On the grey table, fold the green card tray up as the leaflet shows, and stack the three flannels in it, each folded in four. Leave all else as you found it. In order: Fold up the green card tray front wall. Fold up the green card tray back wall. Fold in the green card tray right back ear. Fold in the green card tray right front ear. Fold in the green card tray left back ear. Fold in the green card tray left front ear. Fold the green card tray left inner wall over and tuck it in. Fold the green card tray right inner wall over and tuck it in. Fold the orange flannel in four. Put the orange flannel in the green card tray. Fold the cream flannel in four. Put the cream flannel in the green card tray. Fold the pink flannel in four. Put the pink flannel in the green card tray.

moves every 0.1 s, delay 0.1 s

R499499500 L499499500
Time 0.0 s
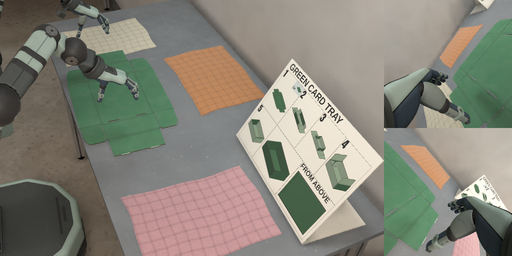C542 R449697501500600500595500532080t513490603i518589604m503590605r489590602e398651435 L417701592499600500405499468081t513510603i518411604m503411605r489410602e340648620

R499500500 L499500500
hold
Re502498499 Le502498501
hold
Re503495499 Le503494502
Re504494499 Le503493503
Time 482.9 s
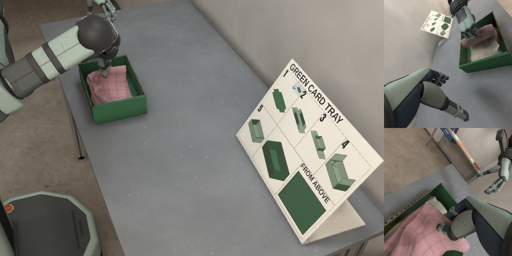C542 R429719560501600497463503593000t513522604i517534602m504534603r490538602e444635481 L419701616500600500411500545079t513506604i517415605m503415605r490414602e353607601

R492516517498500499500
R492514517498500499500e495515523
R493512516498500499500
R494508514
R494506511
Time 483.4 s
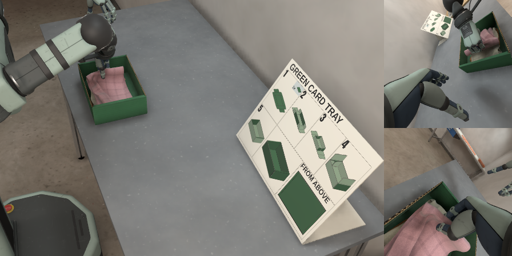C542 R426727570503600492463508593000t513522604i517534602m504534603r490538602e441641492 L419701616500600500411500545079t513506604i517415605m503415605r490414602e353606601

R496503507500500499500
R497501504
R498500501
hold
hold
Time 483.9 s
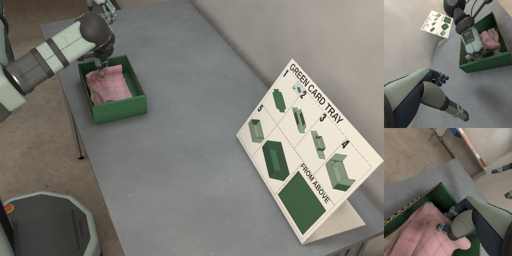C542 R424729573504600492463509593000t513522604i517534602m504534603r490538602e439642495 L419701616500600500411500545079t513506604i517415605m503415605r490414602e353606601

Rt503530488
Rt502525491i499493496m500501499r499505501
Rt500508499i501512503m499515503r499516502
Rt499494501i501529504m499526503r499523501
Rt499488501i500526502m500527502r500522500
Rt499486501i500522499m500520499r501512499
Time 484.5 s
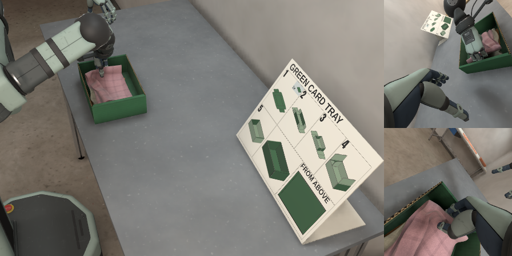C542 R424729573504600492464509593016t513523604i518552606m502553606r489556603e439642495 L419701616500600500411500545079t513506604i517415605m503415605r490414602e353606601

Rt500493500i500509499m502514498r501507499
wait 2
Rm500501500
Rm500499500
Rm500498501
R500499500m499497501
R499499501m499496501
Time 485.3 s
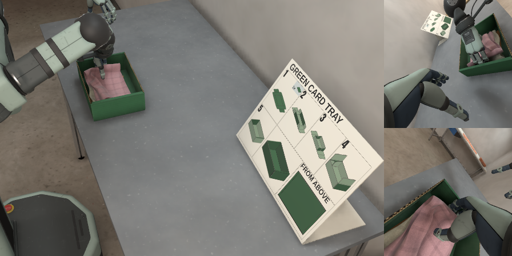C542 R424729573503600492463508593042t512513604i518566605m504569604r490566602e439642495 L419701616500600500411500545079t513506604i517415605m503415605r490414602e353606601

R499499501
R498498501
R498496501
R498495501501500501500
R499494501
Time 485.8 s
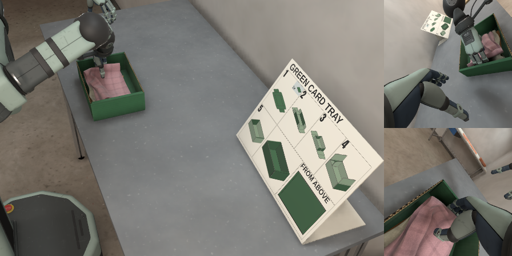C542 R424728574503600492463508593040t513513604i518566605m503565605r490566602e439641496 L419701616500600500411500545079t513506604i517415605m503415605r490414602e353606601

R499491500502500501500
R500488499503500501500
R501485498503501501500
R502482497
R502480495502501501500
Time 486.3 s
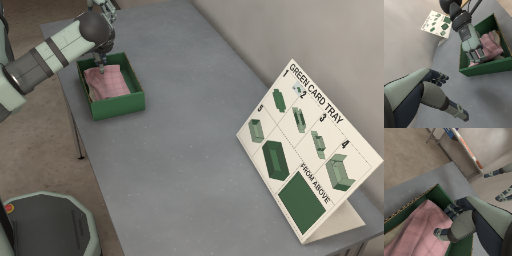C542 R424722575501600496464504593040t513513604i518566605m503565605r490566602e440638492 L420701616500600500411500545079t513506604i517415605m503415605r490414602e353606601

R504479492503501501500
R507480487
R510482483502500500500
R511487480
R511492479
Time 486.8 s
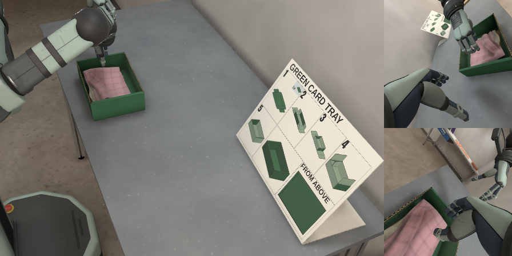C542 R427713570500600500465500594040t513513604i518566605m503565605r490566602e441633485 L419701616500600500411500545079t513506604i517415605m503415605r490414602e353606601

R509496482
R507498486e506501488
R504499491
hold
hold
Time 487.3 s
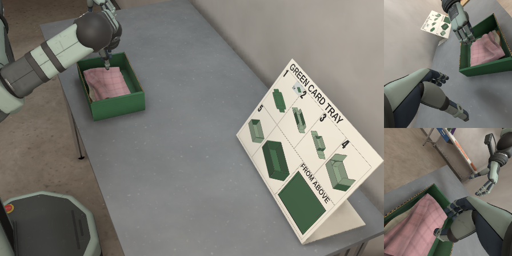C542 R432711562500600500465500594040t513513604i518566605m503565605r490566602e444631477 L419701616500600500411500545079t513506604i517415605m503415605r490414602e353606601

hold
R501501498t500497500i500503500m500503500r500503500
R503503496501500501500t500495500i500505500m500505500r500505500
R505507494502499501500m500505500
R507511493502499501500
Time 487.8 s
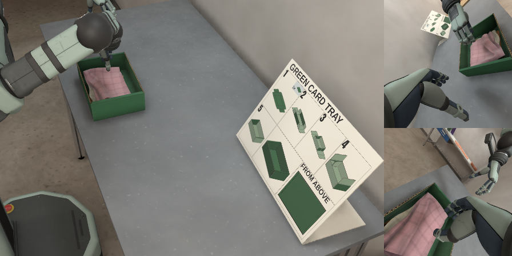C542 R433712562499600501465499594046t512510604i518569605m503569605r489570602e445633475 L419701616500600500411500545079t513506604i517415605m503415605r490414602e353606601

R508515492503498501500
R508518492504498501500
R507519493504498502500
R505520494504498502500
R504522495504498501500
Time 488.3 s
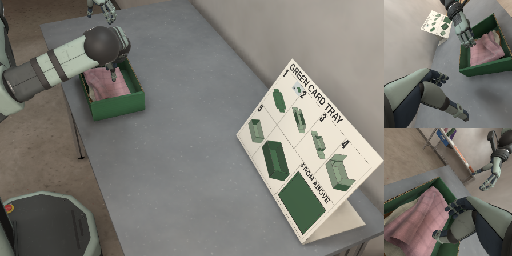C542 R437721559496600507462492592050t512508604i518571605m503571605r489571602e450641472 L419701616500600500411500545079t513506604i517415605m503415605r490414602e353606601

R503522496503498501500
R502519497503498501500
R501516497502498501500
R500511498
R499506499501499500500
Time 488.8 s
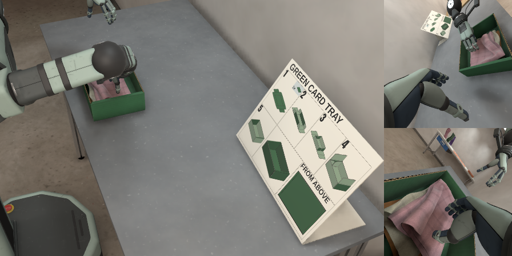C542 R438731557494599511458487590050t512508604i518571605m503571605r489571602e452648472 L419701616500600500411500545079t513506604i517415605m503415605r490414602e353606601

R498503498
R497501498
R495499497
R493499497
R492498496
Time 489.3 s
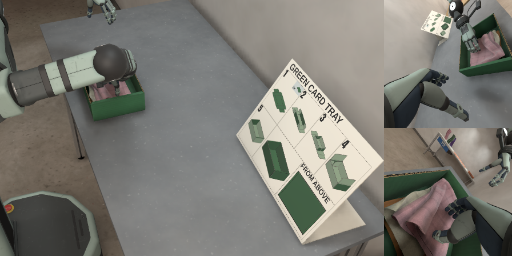C542 R437732557494599512458487590050t512508604i518571605m503571605r489571602e452649472 L419701616500600500411500545079t513506604i517415605m503415605r490414602e353606601

R491498496e501502497
R490499496
R490499496
R490497496
R490496496
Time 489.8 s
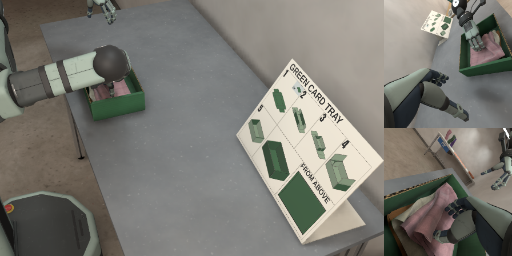C542 R432732556494599512458487590050t512508604i518571605m503571605r489571602e452648470 L419701616500600500411500545079t513506604i517415605m503415605r490414602e353606601

R490496496
R491497496
R490498496500501500500
R490498496
R490498496501502500500
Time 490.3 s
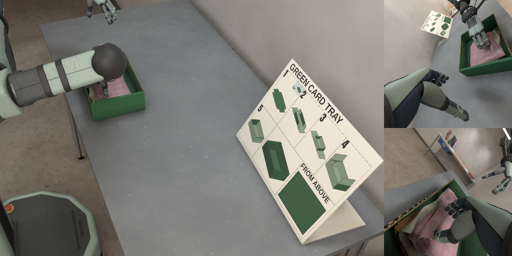C542 R427731554494599512458487590050t512508604i518571605m503571605r489571602e452647470 L419701616500600500411500545079t513506604i517415605m503415605r490414602e353606601

R491499496501504500500
R491499496500504500500
R492499496500503500500
R494499497500502500500
R497500498
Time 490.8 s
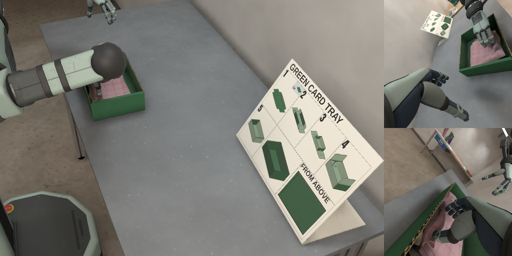C542 R423730553495599513463486592050t512508604i518571605m503571605r489571602e452646469 L419701616500600500411500545079t513506604i517415605m503415605r490414602e353606601

hold
hold
R498500499499500500500
R497501499499501500500
R497502499498501499500
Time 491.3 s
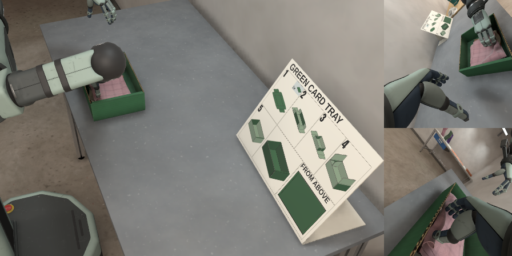C542 R422731552495599512464487593050t512508604i518571605m503571605r489571602e452646470 L420701616500600500411500545079t513506604i517415605m503415605r490414602e353606601

R496503498497501499500
R496503498497501499500
R497504498497501499500
R497504499497500498500
R497504499497500498500
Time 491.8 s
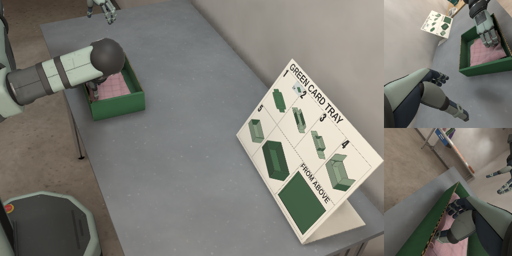C542 R421733552497600507466493594050t512508604i518571605m503571605r489571602e451645473 L419701616500600500411500545079t513506604i517415605m503415605r490414602e353606601

R498503499497500499500
R499502499
hold
hold
hold
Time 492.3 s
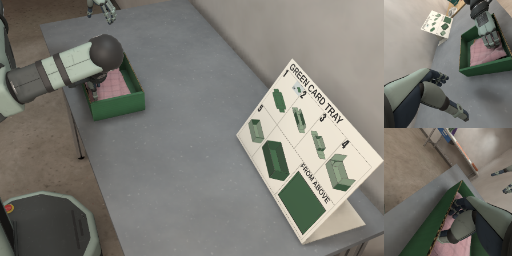C542 R420734552498600503466496594050t512508604i518571605m503571605r489571602e450645475 L419701616500600500411500545079t513506604i517415605m503415605r490414602e353606601

hold
R499501499
R499502499
Rt501499501
R500501499i499500501
hold
R499502498
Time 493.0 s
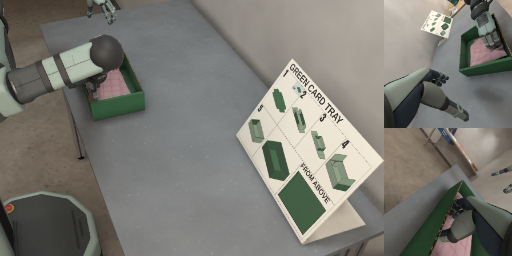C542 R420735552498600503466496594050t513508605i517571606m503571605r489571602e450645475 L419701616500600500411500545079t513506604i517415605m503415605r490414602e353606601

Rm500499500r500499500
Rt500511499i500495499m500496500r500495500
Rt501522496i500488498m500493499
R500501499t502530492i500483497m500490498r500496500
R500501499500500500500t502520495m500490499r500494500
Rt500505499i500494499m500492500r500492500
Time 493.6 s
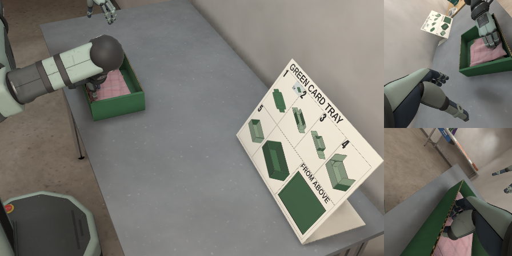C542 R420735552498600503466496594022t513527602i517560604m503564604r490567602e450645475 L419701616500600500411500545079t513506604i517415605m503415605r490414602e353606601

R499498499t499495503i500500501m500497501r500494500
R499496499t499482506i501512504m500510503r500507502
R499492499t499465504i501524503m500523502r500519501
R500486499t500463500i501531499m500529500r500522500
R500479499t500472497m500522498r500518498
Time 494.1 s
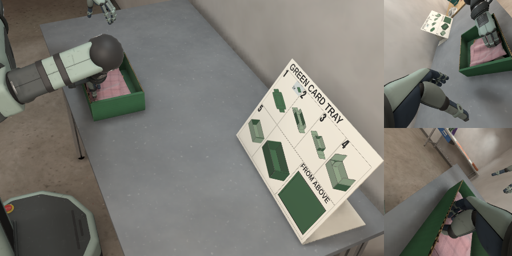C542 R420734552498600503466497594037t513518606i518566607m503568607r489569604e450644475 L419701616500600500411500545079t513506604i517415605m503415605r490414602e353606601

R499474499t500485497r500513498
R501471499499500499500r500508499
R505469499498500499500m500501500
R509470498498500499500
R512472496
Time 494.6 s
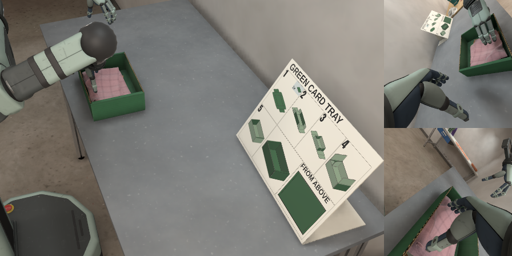C542 R422719552500600501466499594080t513489603i518589604m503590605r489590602e446632471 L419701616500600500411500545079t513506604i517415605m503415605r490414602e353606601

R515474495499501500500
R518476493
R519479493500501500500e499494485
R517484493500501500500e500497487
R513488494500501500500e500498491
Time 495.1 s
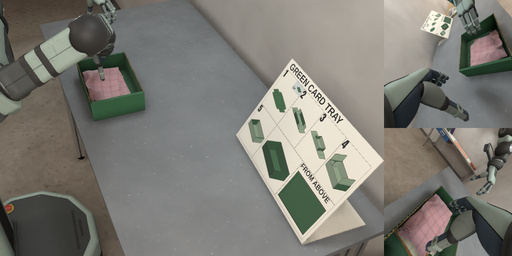C542 R431707549500600500467500594080t513489603i518589604m503590605r489590602e444626463 L419701616500600500411500545079t513506604i517415605m503415605r490414602e353606601

R509493495
R505496497500501499500
R502498498
R500499498500500500500
hold
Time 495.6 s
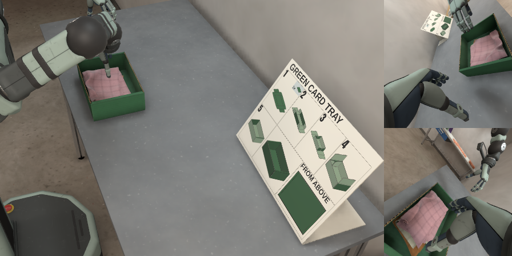C542 R434704548500600500468500595080t513489603i518589604m503590605r489590602e444626461 L419701616500600500411500545079t513506604i517415605m503415605r490414602e353606601

hold
hold
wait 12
B497500500
B486500500
B471500500
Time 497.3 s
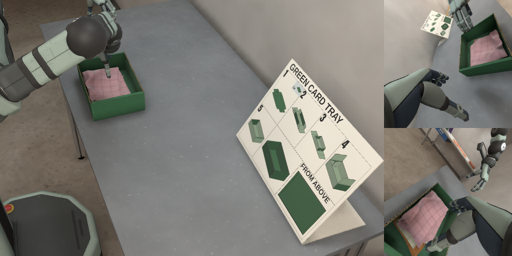C542 R434704548500600500468500595080t513489603i518589604m503590605r489590602e444626461 L419701616500600500411500545079t513506604i517415605m503415605r490414602e353606601

B456500499
B447500499
B443500500
B446500500
B454500500
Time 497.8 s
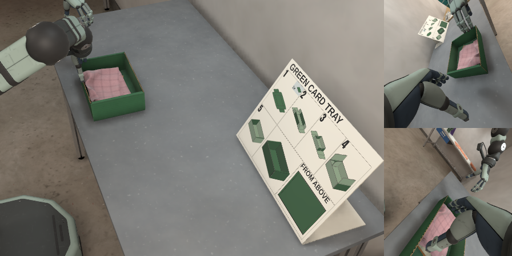C542 R409703539501600500468500595080t513489603i518589604m503590605r489590602e417625452 L394700607500600500411500545079t513506604i517415605m503415605r490414602e326606592

B467500499
B484500500
hold
hold
hold
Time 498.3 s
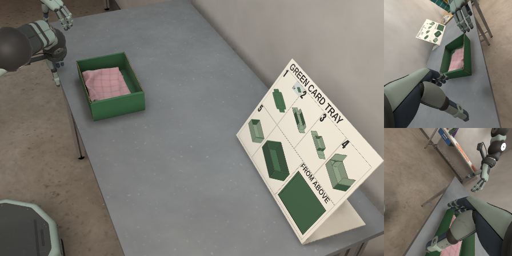C542 R399704535500600500468500595080t513489603i518589604m503590605r489590602e409626449 L384701604500600500411500545079t513506604i517415605m503415605r490414602e318607589

hold
hold
hold
hold
hold
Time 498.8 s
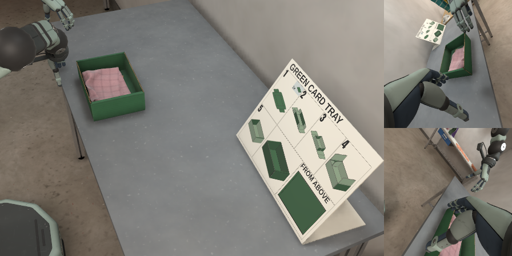C542 R399704535500600500468500595080t513489603i518589604m503590605r489590602e409626449 L384701604500600500411500545079t513506604i517415605m503415605r490414602e318606589

hold
hold
hold
hold
hold
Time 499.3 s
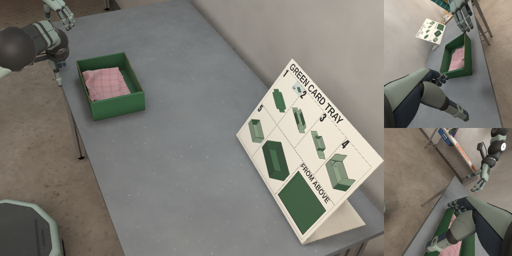C542 R399704535500600500468500595080t513489603i518589604m503590605r489590602e409626449 L384701604500600500411500545079t513506604i517415605m503415605r490414602e318606589

hold
hold
hold
hold
hold
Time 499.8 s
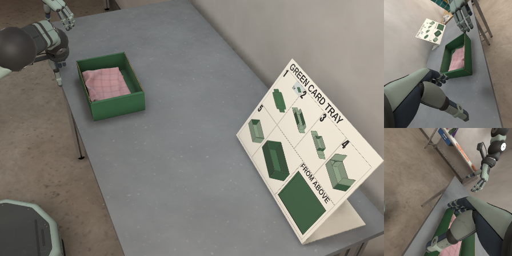C542 R399704535500600500468500595080t513489603i518589604m503590605r489590602e409626449 L384701604500600500411500545079t513506604i517415605m503415605r490414602e318606589

hold
hold
hold
hold
hold
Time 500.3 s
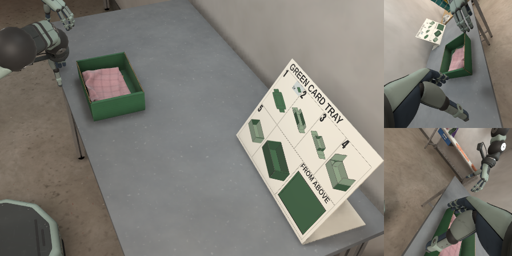C542 R399704535500600500468500595080t513489603i518589604m503590605r489590602e409626449 L384701604500600500411500545079t513506604i517415605m503415605r490414602e318606589

done
